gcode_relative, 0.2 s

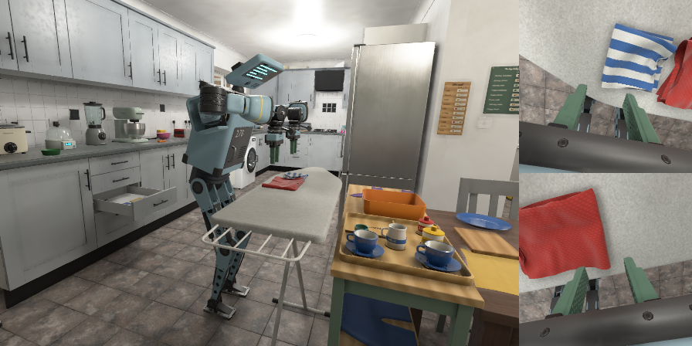R 375 -268 1014, 0 1 -100, 0 -100 -1, 48. L 377 82 1016, 2 -1 -100, 0 -100 1, 48. Base. Camera 734 -1431 1207, -34 92 -20, 94 35 3

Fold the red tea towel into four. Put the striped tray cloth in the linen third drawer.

T1 G91 G1 X14.2 Y6.1 Z-34.1 A0.8 B0.1 C0.0 S47.6
T2 G91 G1 X13.4 Y-5.4 Z-35.1 A-1.0 B0.3 C0.0 S48.1
